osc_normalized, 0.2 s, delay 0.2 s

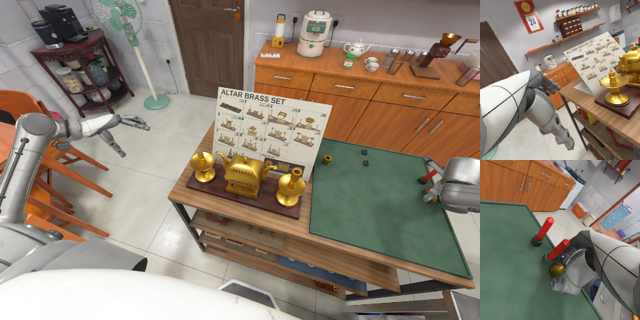R 651 -545 35, 0 0 -100, 50 -87 0, 42, tips 14 22 134, 26 80 135, 7 80 135, -11 43 71. L 466 523 178, 25 -38 -89, -88 30 -38, 104, tips 9 10 133, 25 -112 135, 6 -113 135, -11 -113 131. Base. Camera 127 23 651, 60 19 -78, 30 -95 0

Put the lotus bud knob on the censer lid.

[0.000, 0.000, 0.000, 0.000, 0.000, 0.000, 0.26, 0.003, 0.020, 0.000, 0.000, -0.019, 0.000, 0.000, -0.019, 0.000, 0.000, 0.000, 0.000, 0.000, 0.000, 0.000, 0.000, 0.000, 0.000, -1.00, 0.000, 0.000, 0.000, 0.000, 0.000, 0.000, 0.000, 0.000, 0.000, 0.000, 0.000, 0.000, 0.000, 0.000, 0.000]
